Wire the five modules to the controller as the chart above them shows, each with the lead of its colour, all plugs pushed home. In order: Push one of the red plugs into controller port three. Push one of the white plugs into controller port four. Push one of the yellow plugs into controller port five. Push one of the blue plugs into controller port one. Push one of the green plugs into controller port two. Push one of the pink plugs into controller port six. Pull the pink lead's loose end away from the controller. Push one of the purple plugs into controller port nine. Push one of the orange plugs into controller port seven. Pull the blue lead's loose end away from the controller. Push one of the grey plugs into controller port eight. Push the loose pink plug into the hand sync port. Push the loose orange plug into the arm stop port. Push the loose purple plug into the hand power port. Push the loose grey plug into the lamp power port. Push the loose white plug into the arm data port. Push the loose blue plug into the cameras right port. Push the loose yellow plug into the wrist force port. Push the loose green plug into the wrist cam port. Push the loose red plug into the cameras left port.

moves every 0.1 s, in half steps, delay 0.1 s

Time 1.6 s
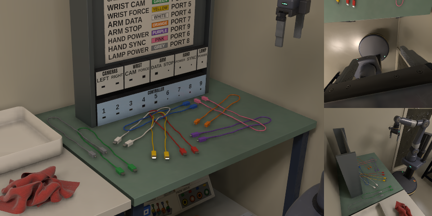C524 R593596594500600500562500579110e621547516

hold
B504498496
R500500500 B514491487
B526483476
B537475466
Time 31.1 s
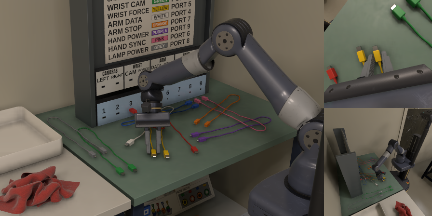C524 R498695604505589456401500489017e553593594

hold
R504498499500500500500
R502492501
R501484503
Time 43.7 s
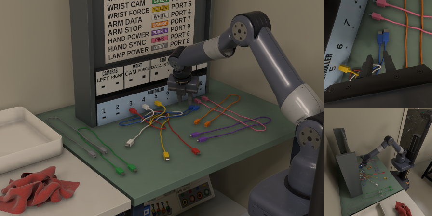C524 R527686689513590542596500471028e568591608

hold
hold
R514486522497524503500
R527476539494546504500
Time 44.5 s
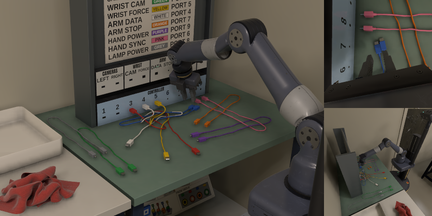C524 R532685695522592533584500446028e568598614

hold
hold
R493510485494502504482
R483522475489502507500
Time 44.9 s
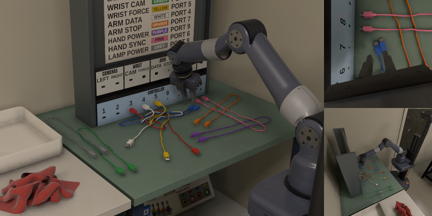C524 R532686695522592533584500446028e568598615

R489526483
R501524498
R507522505499500502500
R506520506
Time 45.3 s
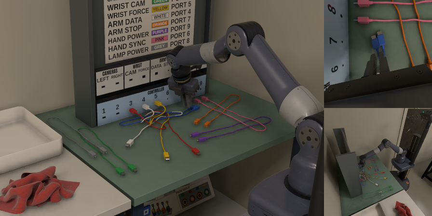C524 R530691692519594529584500445010e566600616

R505516504
R503510503
R504504501
hold
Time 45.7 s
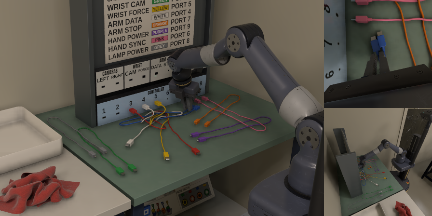C524 R530695694519594529584500445010e566602617

R503500499500500500490
hold
hold
hold
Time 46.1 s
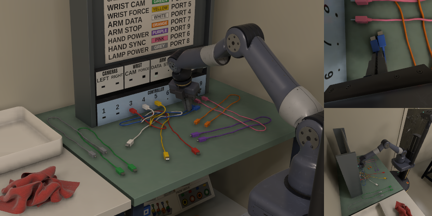C524 R531695694519594529583500445002e566602617

hold
hold
R497488501
R492480506
R481484512
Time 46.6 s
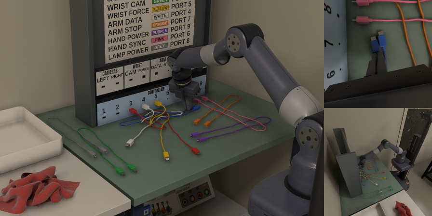C524 R530693694519594528583500445002e566602617

R473494518
R475510517
R483518513
R492514506
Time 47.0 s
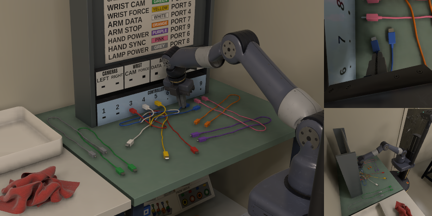C524 R525694697519594528583499445002e564608619

R497504501
hold
hold
R501500498500500500515
